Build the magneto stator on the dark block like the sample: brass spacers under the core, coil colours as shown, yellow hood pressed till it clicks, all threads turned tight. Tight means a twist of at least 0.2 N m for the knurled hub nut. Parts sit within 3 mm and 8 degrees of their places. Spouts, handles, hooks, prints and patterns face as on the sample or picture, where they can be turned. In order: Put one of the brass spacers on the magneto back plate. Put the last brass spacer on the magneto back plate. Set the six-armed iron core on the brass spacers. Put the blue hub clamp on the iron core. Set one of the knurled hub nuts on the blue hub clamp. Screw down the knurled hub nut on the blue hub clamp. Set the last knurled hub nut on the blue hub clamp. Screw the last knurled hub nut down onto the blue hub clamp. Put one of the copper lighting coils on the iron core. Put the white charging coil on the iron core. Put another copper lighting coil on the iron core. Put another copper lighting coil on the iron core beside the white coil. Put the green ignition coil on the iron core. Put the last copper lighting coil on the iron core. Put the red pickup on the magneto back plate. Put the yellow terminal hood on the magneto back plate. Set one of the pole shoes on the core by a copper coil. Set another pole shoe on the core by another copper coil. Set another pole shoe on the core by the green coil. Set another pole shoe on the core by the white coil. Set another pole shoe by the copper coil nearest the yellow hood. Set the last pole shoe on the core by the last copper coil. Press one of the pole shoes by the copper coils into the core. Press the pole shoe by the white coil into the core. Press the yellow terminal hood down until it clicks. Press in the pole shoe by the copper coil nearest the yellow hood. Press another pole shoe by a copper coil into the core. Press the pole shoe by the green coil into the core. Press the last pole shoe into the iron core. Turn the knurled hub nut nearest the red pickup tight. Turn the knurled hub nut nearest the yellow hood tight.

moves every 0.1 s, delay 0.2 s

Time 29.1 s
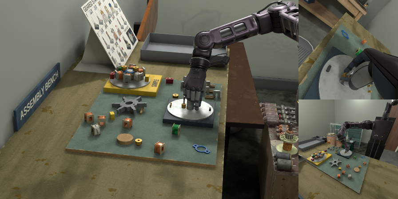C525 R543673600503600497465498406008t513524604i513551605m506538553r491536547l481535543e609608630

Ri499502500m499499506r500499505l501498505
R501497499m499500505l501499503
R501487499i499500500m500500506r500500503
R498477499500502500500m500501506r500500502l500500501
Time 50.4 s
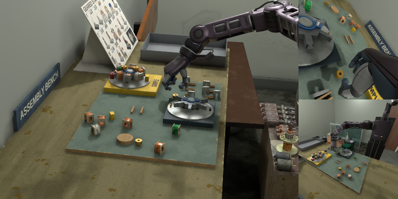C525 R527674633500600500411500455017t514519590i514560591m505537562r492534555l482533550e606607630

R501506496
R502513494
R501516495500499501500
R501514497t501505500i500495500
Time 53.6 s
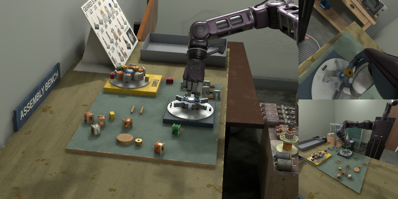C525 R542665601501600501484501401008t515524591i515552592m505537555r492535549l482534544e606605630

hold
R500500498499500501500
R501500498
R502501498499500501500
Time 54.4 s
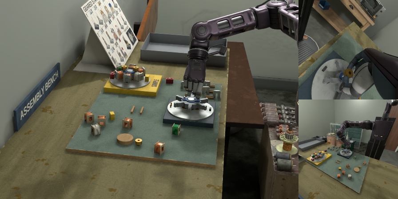C525 R543666600499600499484499401008t515524591i515552592m505537556r492535549l482534545e607605630

R500503499
R500503499
R500502499
R500499499i501496498
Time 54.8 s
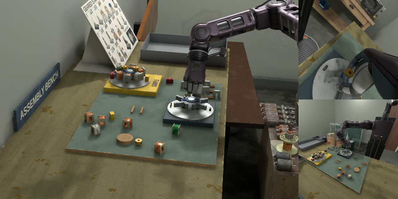C525 R543667600499600499484499401007t515524590i515552592m505537556r492535550l482534545e607606630

R500499499t500504499i501495498r500500499
Rm500500499
hold
Rl500501499
hold
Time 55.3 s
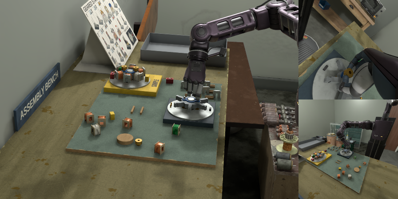C525 R543667600499600499484499401007t515524591i515552592m505537555r492535549l482535544e607606630

hold
Rt500502499i500498499
Rt500499500i500501500l500499501
Rt500497500i500502500
Rt500495501i500504500
Rt500495501i500504500
Rt499498500i499505500m500500501r500500501
Rt499500499m500500504r500499503l501499502
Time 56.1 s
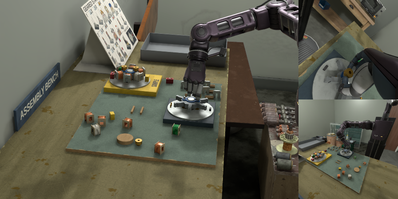C525 R543667600499600499484499401013t515521591i515555592m505537555r492535549l482534545e607606630

Rt499501499m500500505r500499504
R504500492m500500505r500499504l501499502
R510500483501500499500m500500504r500500503l500500501
R513500490l500500501
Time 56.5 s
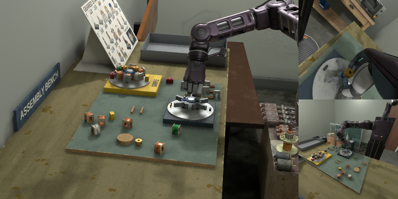C525 R543667600499600499484499401015t514520590i514559592m505537559r492534552l482533547e607606630

R510500507l500500501
R496500520t500501500r500500501l500500501
R478500523i500499499l500500502
R473500509
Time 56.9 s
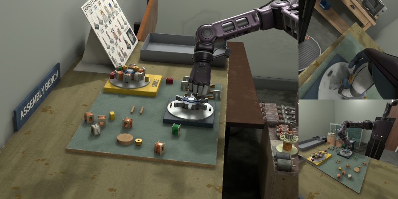C525 R547667600500600500484500401015t514520590i514559592m505537562r492534554l482533548e610605631

R480500490
R501500478
R523499476
R529499489
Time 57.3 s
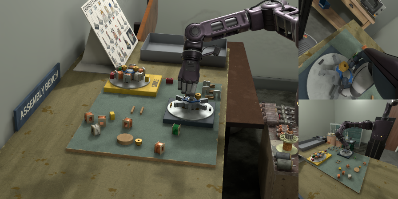C525 R538668601500600500484500401015t514520591i514559591m505537562r492534555l482533550e603606630

R522499505
R499499519
R477500523
R472501510e474500498
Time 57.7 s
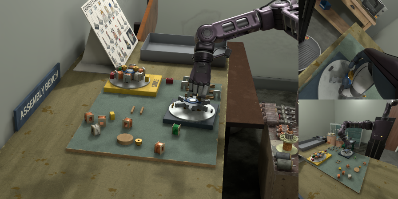C525 R547667600500600500484500401015t514520591i514558591m505537562r492534555l482533550e610606631

R479502494
R501500479
R523499474
R528498488
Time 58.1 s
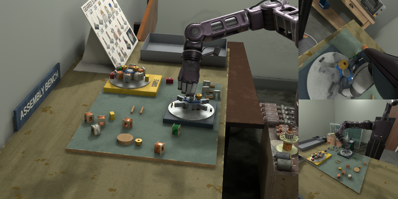C525 R538668601500600500484500401015t514520591i514559591m505537562r492534555l482533550e603606630

R520499507
R498499519
R478500522
R472501509
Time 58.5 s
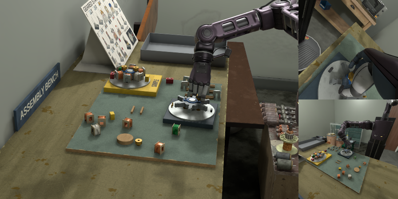C525 R546667601500600500484500401015t514520591i514558591m505537562r492534555l482533550e610606631

R480501493
R501501479
R523499475
R528498489
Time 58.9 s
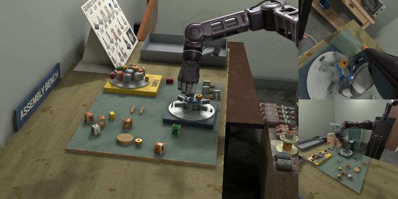C525 R538668601500600500484500401015t514520591i514559591m505537562r492534555l482533550e603607630

R520499508
R498500519
R478500522e479498499
R472500509e473498498
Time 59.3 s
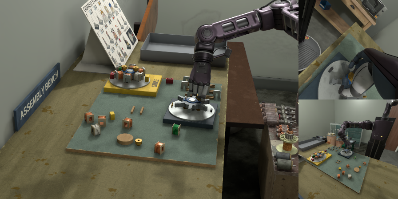C525 R546667601500600500484500401015t514520591i514558591m505537562r492534555l482533550e610606631

R479500494i500494499e483499498
R501501480
R523499475
R528498488
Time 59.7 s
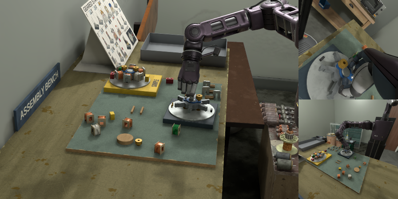C525 R539668600500600500484500401015t514520591i514558591m505537562r492534555l482533550e603606630

R519499508
R498500520
R478500522
R473500509
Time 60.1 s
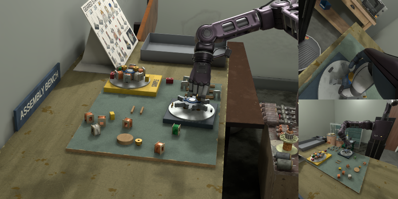C525 R546668601499600500484500401015t514520591i514558591m505537562r492534555l482533550e610605631

R479501493
R501501479
R522499475
R528498489
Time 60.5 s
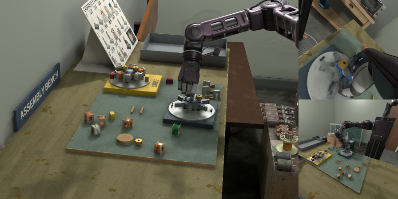C525 R539668600500600500484500401015t514520591i514558591m505537562r492534555l482533550e603606630

R519499508
R498499520
R478500523
R473501509
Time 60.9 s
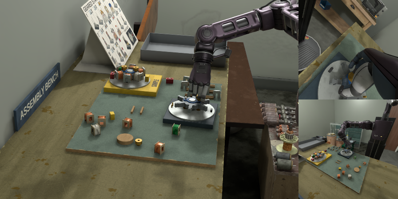C525 R546667601499600500484500401015t514520591i514559591m505537562r492534555l482533550e610606631

R480501493e480499498
R501500479
R522499475
R528499488
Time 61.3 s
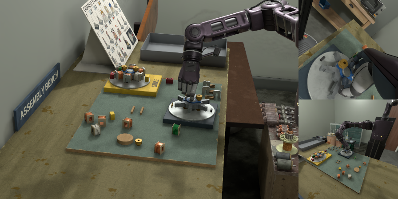C525 R539668600500600500484500401015t514520591i514558591m505537562r492534555l482533550e603606630

R520499508
R499500520
R477500523
R472500509
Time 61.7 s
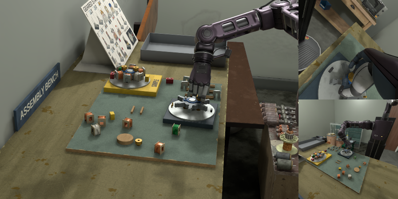C525 R546668601500600500484500401015t514520591i514558591m505537562r492534555l482533550e610605631

R479501493
R501501479
R522499475
R528498488
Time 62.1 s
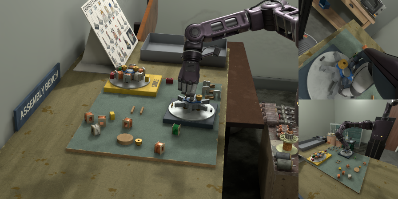C525 R539668600500600500484500401015t514520591i514558591m505537562r492534555l482533550e603606630

R520499508
R498499520
R477500523e479498499
R472500511e473499498
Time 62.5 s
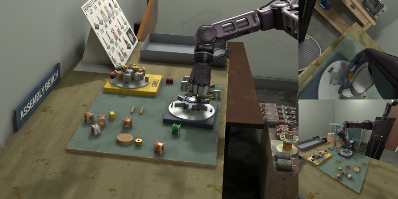C525 R547668600500600500484500401015t514520591i514558591m505537562r492534555l482533550e610606631

R478500499
R490501490
R497499491
hold
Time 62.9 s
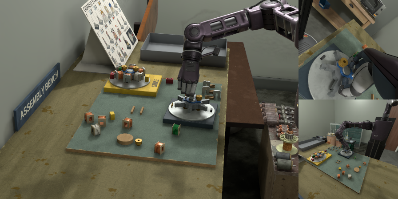C525 R538668603500600500484500401015t514520591i514559591m505537562r492534555l482533550e602606630

hold
hold
hold
R518499486
R533500476
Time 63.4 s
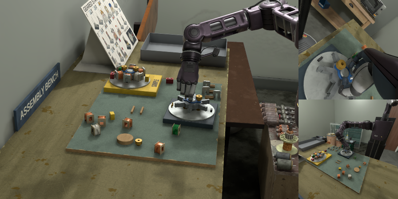C525 R538668601500600500484500401014t514520591i514558591m505537562r492534555l482533550e602606630

R531499489
R514499509500500499500
R490500521
R473501518
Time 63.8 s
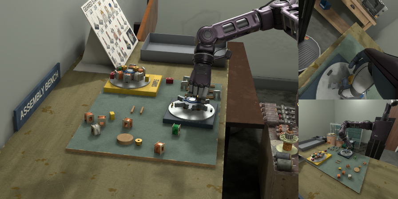C525 R547668598499600500484500401015t514519591i514558591m505537562r492534555l482533550e610605631

R475501502
R487501486
R510500477
R527498479
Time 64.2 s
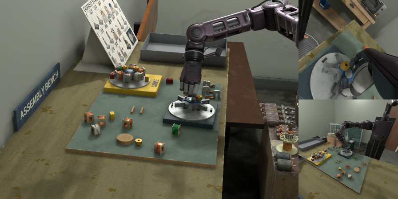C525 R539668600501600500484500401015t514520591i514559591m505537562r492534555l482533550e603606630

R526498496
R513499511
R490500521e491497500
R474501519
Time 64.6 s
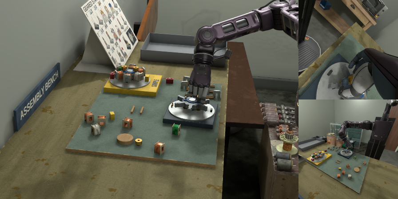C525 R548668599500600500484500401015t514520591i514558591m505537562r492534555l482533550e611606631

R475500502
R487501486
R510500477
R526499479
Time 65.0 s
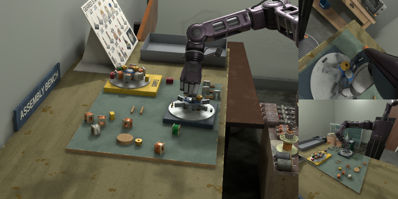C525 R540668602501600500484500401015t514520591i514559591m505537562r492534555l482533550e604605630

R526498496
R514499511
R491499520
R474500519
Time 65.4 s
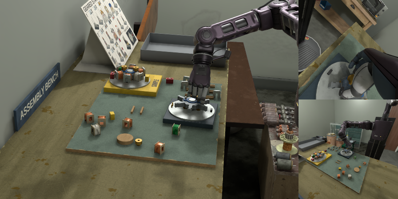C525 R547668598500600500484500401016t513519591i514558591m505537562r492534555l482533550e609605631

R475501502
R486501487
R510500477
R527498479
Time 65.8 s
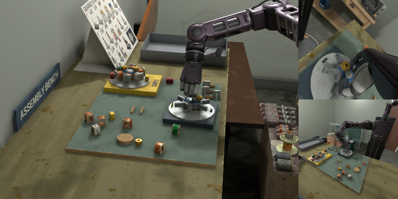C525 R540668601501600500484500401015t514520591i514559591m505537562r492534555l482533550e604606630

R526498496
R515500511
R490500520e491497500
R473501519
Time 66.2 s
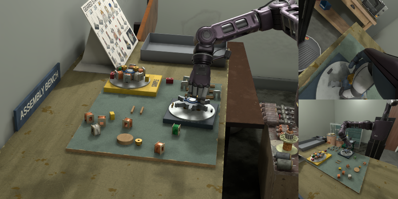C525 R547668598500600500484500401016t513519591i514558591m505537562r492534555l482533550e610606631

R474500502
R486500487
R510500477
R527499479
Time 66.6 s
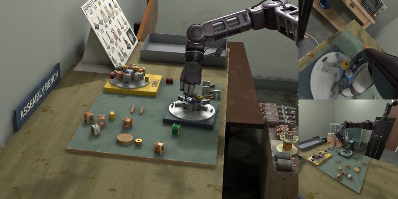C525 R539669600501600500484500401015t514520591i514559591m505537562r492534555l482533550e603605630

R526498496
R515499511
R491499520
R473500519
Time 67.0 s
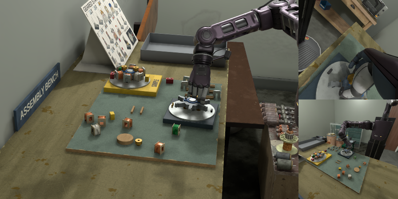C525 R547668598500600500484500401016t513519591i514558591m505537562r492534555l482533550e609605631

R473501505
R482501494
R494500490
hold
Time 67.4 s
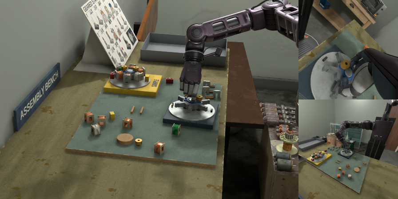C525 R539668602501600500484500401015t514520591i514559591m505537562r492534555l482533550e604606630

hold
hold
hold
hold
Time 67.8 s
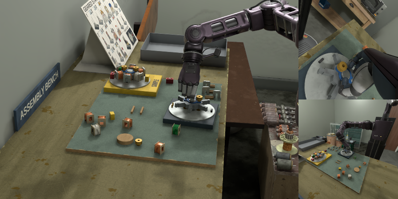C525 R539668600500600500484500401014t514520591i514558591m505537562r492534555l482533550e602606630

R496493495
R490488488500501500500t500498500i500502500
R478492476500502500500
R468501466500503500500e468498493
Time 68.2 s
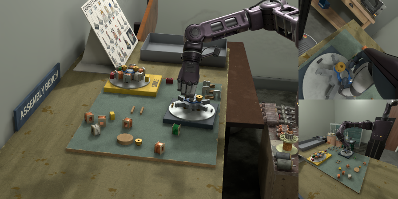C525 R538667599500600500483500401014t514520591i514558591m505537562r492534555l482533550e602606630

R463506460500503500500
R461507458500504500500
R462507457500504500500
R462507458500504501500
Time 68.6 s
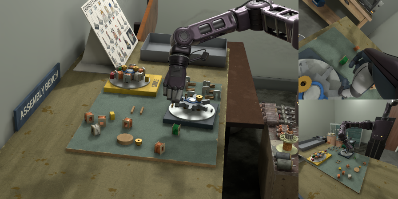C525 R525667586501600500480500402017t514518591i514560591m505537562r492534555l482533550e590605627

R462507458500504501500e459504477
R461507458500504501500e458504473
R462506459500503501500e461505471
R465507461500503501500e465507470
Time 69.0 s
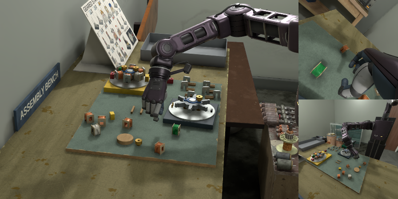C525 R510670568501600500474500403017t514518591i514560591m505537562r492534555l482533550e573608618

R474506470500503501500e475506476
R483506480e483505482
R492504490
R497503497
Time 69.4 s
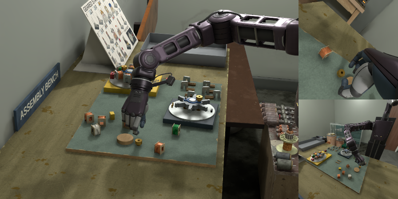C525 R496673554501600500470500405017t514518591i514560591m505537562r492534555l482533550e557611604

hold
R501500499
hold
hold
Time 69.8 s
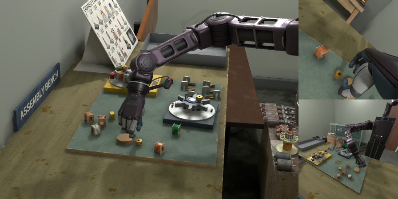C525 R495674553500600500470500405017t514518591i514560591m505537562r492534555l482533550e557611603

R504507498
R507513497500501500500
R506516497
R503514498t500505500i500495500
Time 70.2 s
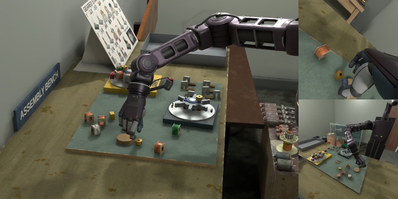C525 R496676553500600500470500405017t514518591i514560591m505537562r492534555l482533550e557612604

R501511499
R500507499i500495500
Ri500495500
R501501498t500501500i500495500
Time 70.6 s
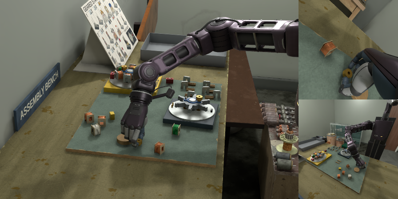C525 R497681553500600500469500405012t514522591i514556591m505537562r492534555l482533550e557615603

Rt501502500i501495500
R501500499t500499499i500499499
Rt500502498i500498498m500500499r500500499l500500499
Rt500505497i501496497m500500497r500500497l500500498
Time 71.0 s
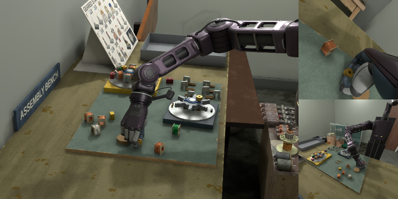C525 R497682552500600500469500405008t514523591i515552592m505537562r492534555l482533550e557616603

R501498500t500506498i501495498l501500498
R505494505t500506499i501494498m500500497l501500498
R511489513i501493498m500500497r500500498l501501498
R521486525500499500500t501506498r500500498l500500498
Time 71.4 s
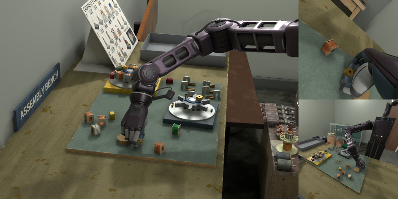C525 R498682553500600500469500405007t514525590i515552591m505537559r492534553l483533548e558615604

R529485535500498500500m500500497r500500498l500500498e530487529
R533484541501498500500
R533485541501498500500i501493497m500500498r499500498l500500498
R533485541500498500500m500500498r499500498
